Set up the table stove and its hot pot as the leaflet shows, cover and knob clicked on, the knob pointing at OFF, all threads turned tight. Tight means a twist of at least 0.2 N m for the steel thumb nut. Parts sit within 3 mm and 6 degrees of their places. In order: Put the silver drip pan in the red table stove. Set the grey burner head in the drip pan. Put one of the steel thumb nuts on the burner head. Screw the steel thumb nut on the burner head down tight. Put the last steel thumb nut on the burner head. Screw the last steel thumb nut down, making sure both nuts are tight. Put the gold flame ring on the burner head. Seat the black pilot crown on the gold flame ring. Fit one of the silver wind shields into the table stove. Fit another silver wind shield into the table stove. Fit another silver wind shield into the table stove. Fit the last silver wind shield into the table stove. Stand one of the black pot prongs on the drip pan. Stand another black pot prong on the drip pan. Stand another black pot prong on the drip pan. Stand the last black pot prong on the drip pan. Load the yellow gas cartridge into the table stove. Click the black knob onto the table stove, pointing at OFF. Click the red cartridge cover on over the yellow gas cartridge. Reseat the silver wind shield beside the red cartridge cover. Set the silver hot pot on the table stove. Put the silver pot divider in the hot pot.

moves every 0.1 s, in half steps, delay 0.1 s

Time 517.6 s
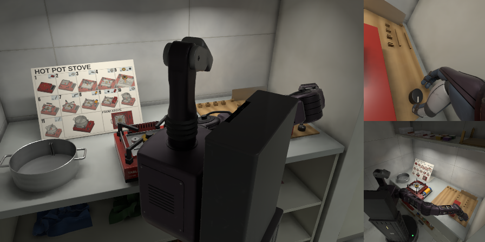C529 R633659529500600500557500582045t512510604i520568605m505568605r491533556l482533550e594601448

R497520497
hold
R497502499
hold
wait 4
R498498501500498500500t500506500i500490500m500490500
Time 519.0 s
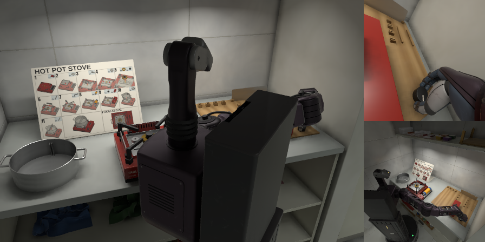C529 R633661529499600500557500582029t512517604i520559605m505559605r491533556l482533550e594603449

Rt501502500i500498500
Rt501506499i500496499m500496499r500500499l500500499
Rr500500497l500500498
R497496499t500507499i499496499m500495499
R497488499t500508498i499495499l500500498
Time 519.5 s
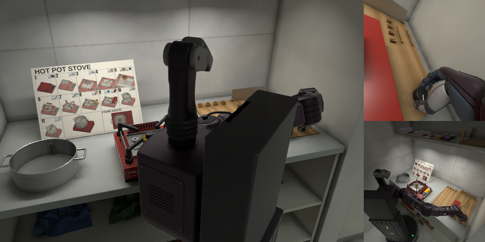C529 R633661529499600500557500582026t513519604i520557605m505557605r492533554l482533549e594603449

R497478499t500510498m500495498r500500498l501500498
R497474497r500500498
R497476499r500500498l501500498
R497486499t501509498m500496499r500500498l500500498
hold
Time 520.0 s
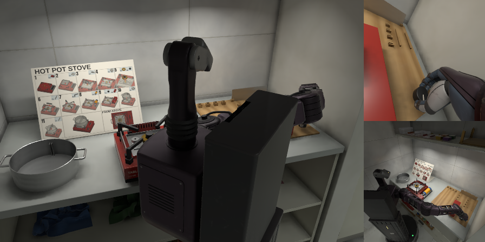C529 R633656529499600500557500582025t512519604i520557605m505557605r492533551l483533546e594600448

R496498500t501508499r500501498l500500498
Rl500501499
Rt501507499
Ri500496500r500501499
Rt501506499i500497500m500497499l500501500
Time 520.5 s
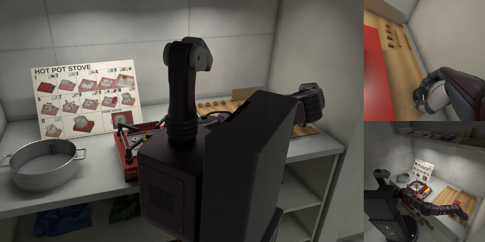C529 R633656529499600500557500582025t512519604i520557605m505557605r492534549l482534544e594600448

Rt501505499m500498499r500501500
Rt500504499i499498499r500501501l500500501
Rt500503499r500500502l500499502
Rt500503500m500499500
R497496499t501506499m500498499r500499502
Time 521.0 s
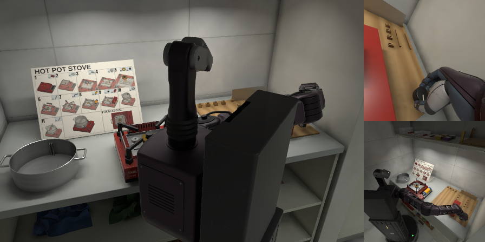C529 R633656529499600500557500582027t512518604i520557605m505557605r492535550l482534545e594600448

R497480499t501511498i500495499m500496499r499500500
R495458498499498498500t501514497i500494499m499494498r500501499l500501499
R490426496499490498500t501513497r500500498l501501498
R480408493500480500500t501511497r500501498
R467430488501464502500t501509499m500495499r500501498l500501498
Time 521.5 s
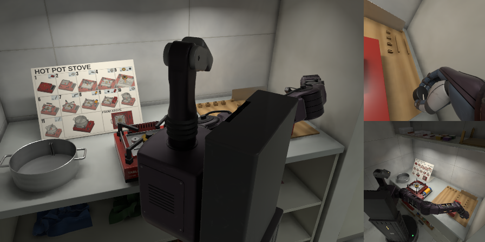C529 R632646529500600500553500585024t512520604i521557606m505557605r492535549l482535544e594597447

R455468484501448502500t500506499i499495499m501496499e509506470
R449492482502440499500t500505499i499496499m501497499
R445500482502438499500t501505499i499497499m500498499r500500501l500499501
R443502482501438502500t501504499i499498499r500499502l501499502
R445504482501438502500t501503500m500499500r500499503l501499503
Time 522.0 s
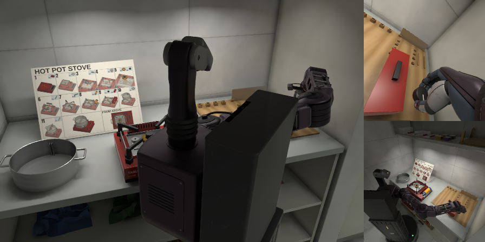C529 R620639524500600501503499600026t512518604i520557605m505556605r492536549l482535544e597599438

R442504481501438502500t500505500
R440502480499438503500t500509498i500496499m500497499
R438502476499438503500t500511498m500496499r500500498l500500499
R435502475501438502500t501507499e500506506
R433502474500438500500t501505499m500497499e498488501
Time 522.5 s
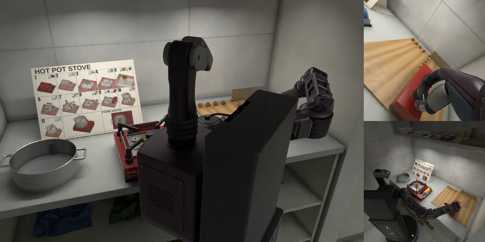C529 R606640519498600501455499589025t512520604i520557605m505557605r492535550l482534545e598605437

R431502470498438501500t501504499i499497500e496474502
R429502469499438503500t501503499i499498500m500498499r500500501l500500501e495466504
R426504468499438503500m500499500r500500502e494468507
R425504466499438503500t500503500l500499502e493470509
R425504464498436501500t500507499i500497499m500498499e491470515
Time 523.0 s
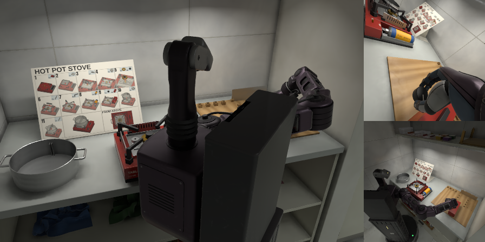C529 R587640511498600500412498547026t513518604i520557605m505557605r492535551l482534546e597597437

R425504466498438501500t500508499i500496499m500496499l501500500e490472517
R423504465498438501500t500507499m500497499r500500499l500501499e489472522
R425502464499438503500t501506499i499497499e486464523
R424502462499438503500t501504499m500498499e479454528
R423504460498440501500i499498500e475450530
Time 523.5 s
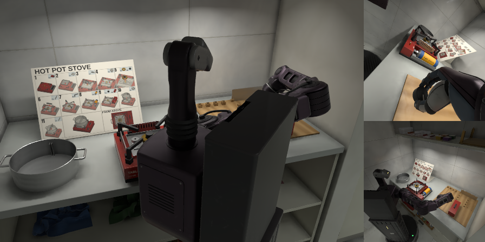C529 R568641502498600499400498494025t512519604i520557605m505556605r492535550l482534545e593587442

R422504457498438501500m500499500r500500501l501499501e474452530
R422502452498440501500t501508498i500496499m500497499e475460528
R420502449498438501500t500509499i500495499m500496499r500500499l500500499e475470530
R420502447498440501500t500508499e478478531
R419502445498440501500e481486532
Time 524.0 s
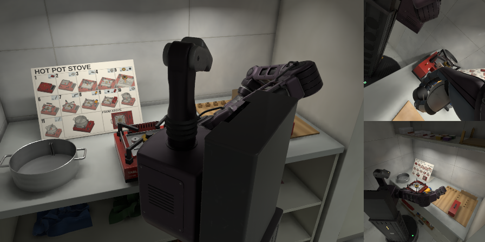C529 R551641491499600497415498447025t512519604i520557605m505556605r492535550l482534545e588578447

R420502442498438501500t501506499i499496499m500497499r499501499l500501499e480492536
R420502442498438501500t501505499i499497499m500498499e474490543
R421502444498442501500t501504499i499498499r500500501l501500501e466486549
R424502447498444501500t501503500m500499500r500499502e459482552
R438502454498454501500l501499502e463490548
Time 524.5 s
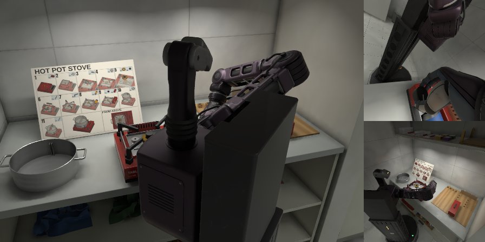C529 R531642476501600496455497411026t512518604i520557605m505556605r491535549l482534545e581574456

R450502462500464500500t501508499i499496500m500497499e467492540
R466500475500476500500r500500499l500500499e473492529
R479500485500486500500t500506499i500497500e479492517
R488500492498492501500t500504499m500498499l500500499e491498510
Rt500503499i500498499r500500501l500500501e497500503
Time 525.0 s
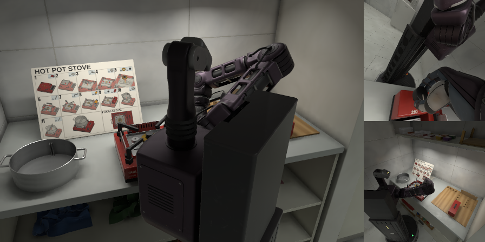C529 R521642469503600496479496402025t513519605i520557606m505556605r492535550l482534545e573571466

Rm500499500
Rt500503499r500500502l500500502
Rt500505500
Rt500508499i499496499m500497499l501500500
Rt501510498i499495499m500495498r500500498l500500498
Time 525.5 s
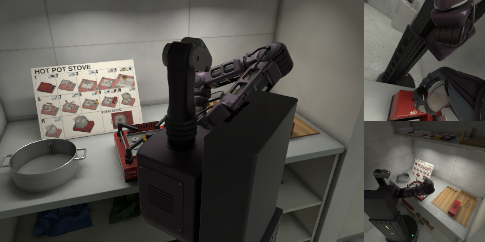C529 R521642469502600495480496402026t512519605i520557605m505557605r492535552l482534547e573571466

Rt501508498i499496499m500496498
Rt501505499m500497499
Rt501504500i500497500m500498500
Rt501506499
Rt500507499i500496499m500497499
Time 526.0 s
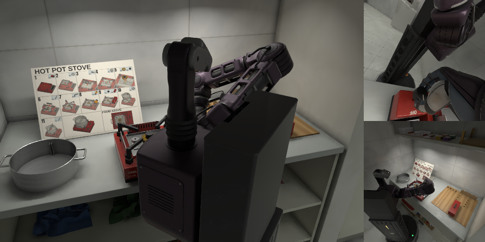C529 R521642469502600495480496402026t512518605i520557606m505556605r492535550l482534545e573571466

R496506502501502502500t500505499i499497499m500498499
R497512503503504503500t500504499l501500501
R497514503503506503500t500503500i499498500m500499500r500500501
R498510501502506504500t501503500r500500502l501500502
R497506499
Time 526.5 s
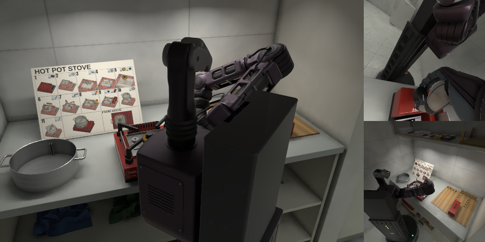C529 R521645470500600497477497403026t512518605i520557606m505557605r492535550l482534546e573571466

Rt501503499i500498499r500500502
Rt500502499l500500501
Ri500499499
Rt500502500i500499500r500500501l500499501
Rt500507499i500497500m500498499
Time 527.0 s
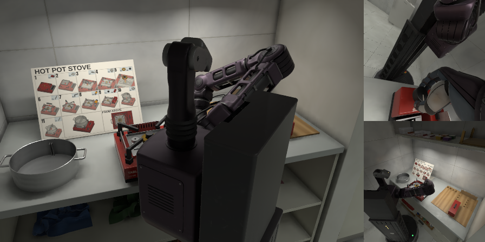C529 R521645470499600497476497403027t512518604i520557605m505557606r492535553l482533548e574572465

Rt501512498i499495499m500496498r500500499l500500499
Rt501513498i499494499m500495498r500500498l500500498
Rt501508499i499495499m500496499
Rt501506499i499496499m500497499r500500498l501501498
Rt500504499i499497499m500498499
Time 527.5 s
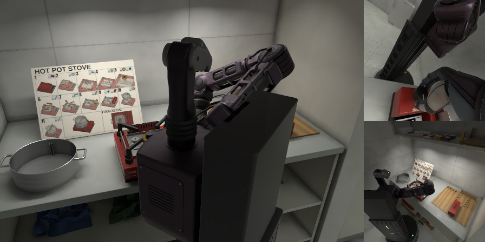C529 R521645470499600497476497403025t512519605i520557606m506556605r492534551l482533546e574572465

Rt500503499i500498499m500499499l500501499
R500500500501500497500t500502500m500499500r500500501l500500501
R500500500500500496500i500499500
R498502501498500496500t501507499i499497500m500497500
R496504500t501509498i499496499m500497499r500500499
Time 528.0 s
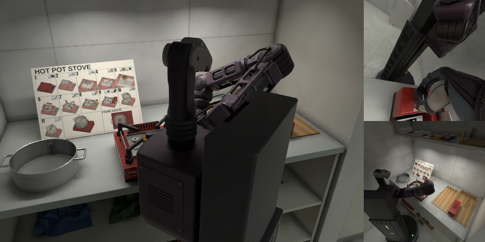C529 R521645470501600497476497403026t512518605i520557605m506557605r492535551l482534546e573572466

R495504498t501506499i499497499m500498499l500500499
R496502495t501504499
R497502497t501503500i500498500r500500501l501500500
R497504499t500502500m500499500l500500501
R499510498t500504499m500498499
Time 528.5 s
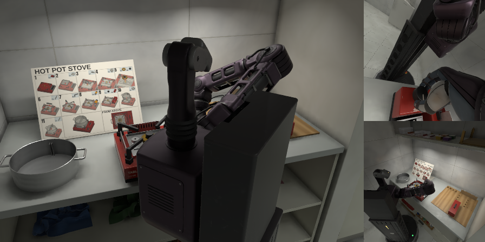C529 R521646470501600496476497403026t513518605i520557605m505556605r492534551l482534546e573572467

R500514500t500504499
R500512500t500503499m500499499
Rt500502500m500499500r500500501l501500501
Rt501503500i499497499m500498500
Rt501504500i499496499m500497500
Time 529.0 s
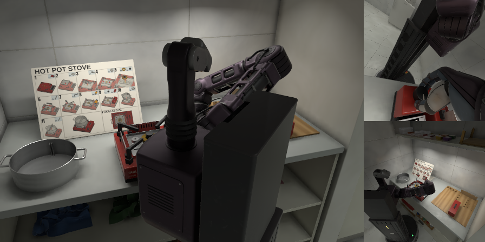C529 R521649470501600496476497403026t512519604i520558606m506557605r492535552l482534547e573573468

Rt501503499i500497499m500498499
Rt500501500i500499500m500499500
Rt500499500i500501500m500501500
Rt500496500i500504500m500504500
Rt500494500i500505500m500506500
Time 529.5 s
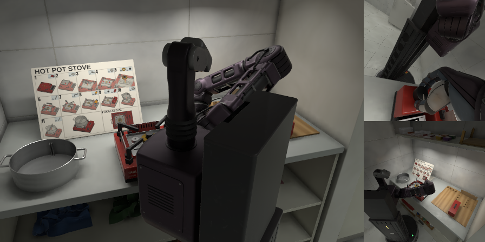C529 R521648470501600496476497403028t512518605i520559606m505558606r492535552l482534547e573573468

Rt501494500i500508500m500507500r500500501l500499501
Rt501498500i500505500r500500502l500500501
Rm500502500l500500501
Rl500500501
Ri500499500r500500501l500500501
R497498499
R497490499r500499501l500500501
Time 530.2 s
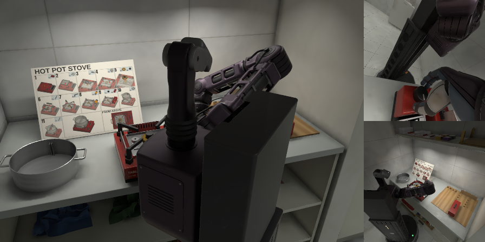C529 R521648470501600496476497403039t513514604i520566606m506565606r492535554l482533549e573573468

R499482498
R499480498
R499482498
hold
hold
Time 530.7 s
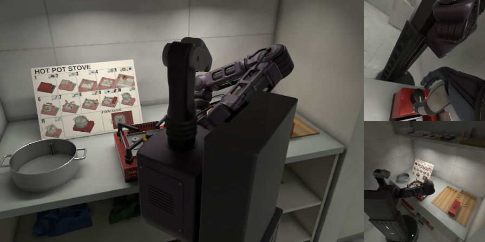C529 R521645470501600496476497403039t513514604i520565606m506565606r492534555l482533550e574572466

hold
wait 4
Rt500512500i500487500m500487500
hold
Rt500512500i499486499m500487499
Rt500505500
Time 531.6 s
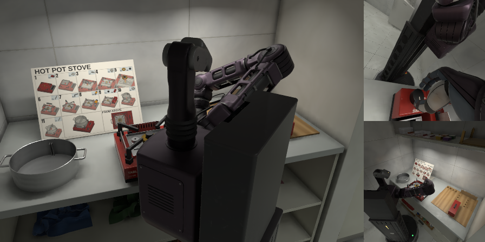C529 R521644470501600496476497403018t513523605i520554606m506554606r492534555l482533550e574572466

Rt500503500m500496500
Rt500504500i500499500
Rt500504499i500498500m500498500
Rt500503500i500500501m500499500
Rt500501500
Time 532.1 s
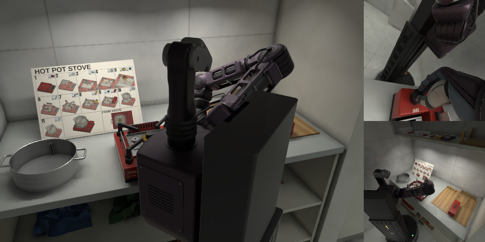C529 R521644470501600496476497403006t513530604i520548605m506549605r492534555l482533550e574572466

hold
hold
Ri500500499
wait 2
R499504498
R499510498
R497516499
R497520499
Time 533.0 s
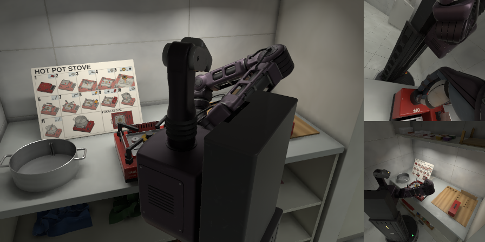C529 R521645469501600496476497403006t513530605i520549605m506548605r492534555l482533550e574572466

R498520501
R498520501m500501500
hold
hold
R497512499t500501500e494498507
R497504499t500506498i500498499m500498499r500500499l500500499
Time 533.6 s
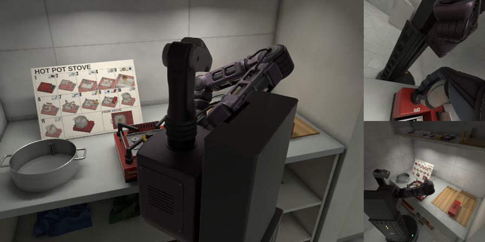C529 R521645470502600497476498403006t513530604i520549605m506549605r492534555l482533550e573572466

R497498499t501512496i499495498m499495498r500500497l500500498
R499494498t501514495i499494498m499494497
R498492496t501510496l501500498
Rt499492503i501502502m501504502r500500502l500500501
Rr500500502
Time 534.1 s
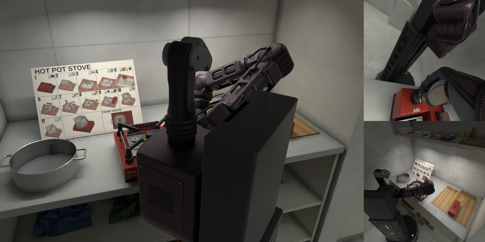C529 R521644469501600496476497403000t513539601i519546604m505545603r492534553l482533548e573571466

hold
Rt500491501i500507500m500507501r500500501l500500501
Rt500481500i500518499m500518500
Ri500517500
hold
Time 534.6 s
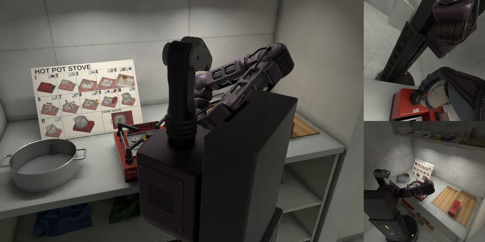C529 R521644469501600496476497403017t512525605i520554605m506555605r492533555l482533549e573571466

hold
hold
hold
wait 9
R497502499
R497510499
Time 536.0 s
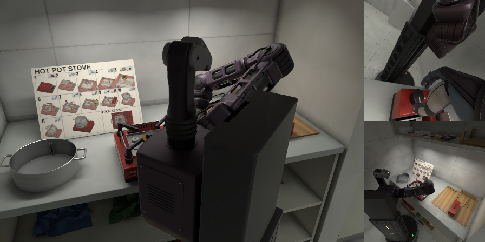C529 R521644469501600496476497403041t512512604i520566606m506566605r492533555l482533550e573571466

R497518499
R497520499
R498518501
R497512499
R499504498
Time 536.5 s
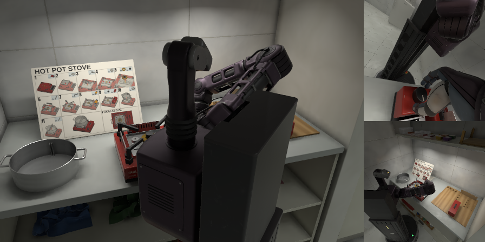C529 R521649470501600496476497403041t512512604i520566606m506566605r492533555l482533550e573573468

hold
hold
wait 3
Rt500505500i500494499m500490500
hold
Rt500505500i500495500m500495500
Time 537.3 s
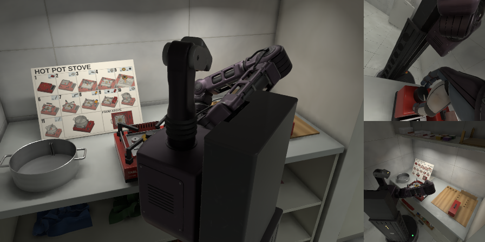C529 R521649469501600496476497403035t512514604i520563605m506562605r492533555l482533550e573573468

Rt500504500i500496500
Rt500504500i500496500
Rt500504500
Rt501506499m499496499
Rt502522493i498490497m499488496r500501498l500500499
Rt504536484i497482494m499481492r500500497l500500498
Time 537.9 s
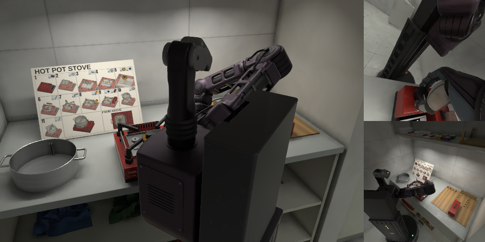C529 R521649470501600496476497403027t512519604i520558605m505559605r492533555l482533550e573573468

Rt505539480i497480492m499480491l501500498
Rt504533486i498482494m500483493r500500498l501501498
Rt504527490i499485496m500486495r500500498l501501498
Rr500500498
Rt503520494i499490498m500490497r500500498l500500498
Rt502515496i499493498m500493498r500500498l500500498
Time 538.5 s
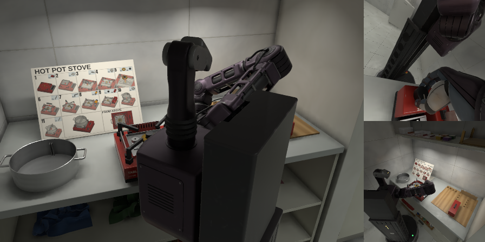C529 R521649470501600496476497403023t512521604i520557605m505557605r492534550l483534546e573573468

Rt501510497i499495498m500495498r500500498
Rt501507499i499496499m500496499l500500498
Rt501506499i499497499m500497499r499501499
Rt501511498i499495499m500495498l500501499
Rt502518495i499492498m500492497
R497496499t502520494i499490497m500491496r500501499
R497492499
R497490499t502521493m500490496r500501499
Rt502523493i498488497m500489496
Rt502525491i498487496m500488495
hold
R499492498t502521493i498489497m499489496
R499494498500510500500t501516496i498491498m499492497
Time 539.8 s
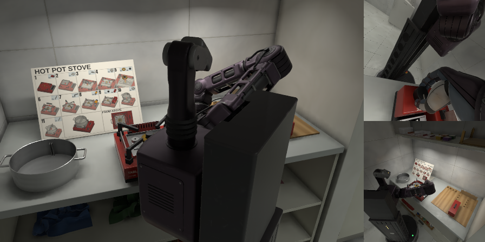C529 R521649470501600496476497403024t512521604i520557605m506558605r492536547l482535543e573573468

R499496498500526500500t501513496i498493498m500493497
R499498498500530500500t501511497i499494498
R497498499500518500500t502509498i499495499m500495498
Rt504510498i499494499m499494498r500501500
Rt505517496i499491498m499491497
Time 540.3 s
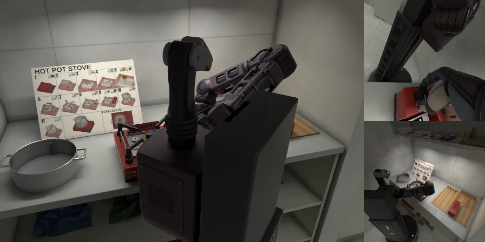C529 R521649470501600496461497408025t510520604i520557605m506558605r492536547l482535543e575572465

Rt505522494i498489497m499489496
hold
Rt505519494i498490497m500490496
Rt505517495i498491497m500491497
Rt505515496i499492497m500492497
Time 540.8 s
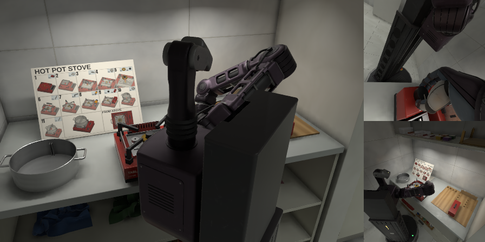C529 R521649470501600496461497408024t511521604i520557605m505558605r492536547l482535543e575572465

Rt504514496
hold
Rt504518495i498490498m500491497
Rt504521493i498488497m500489496
Rt504524492i498487496m500487495
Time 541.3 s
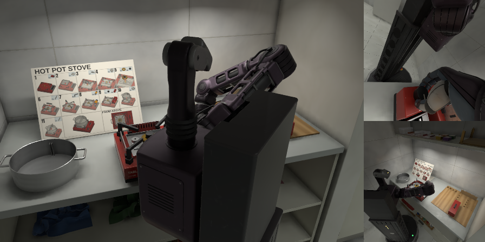C529 R521649470501600496461497408024t512521604i520557605m505558605r492536547l482535543e575572465

R497496499m500488495
R499494498t504522493i498488496m499489496
Rt504520494i498489497m499490496
Rt504518495i498491497m499491497
Rt504515496i498492498m500492497
Rt503511497i499494498m500494498
Rt501504499i500498499m500498499
Rt500499500i500501500m500501500
Rt500497500i500503500m500503500
R497496499t500496500i500505500m500505500
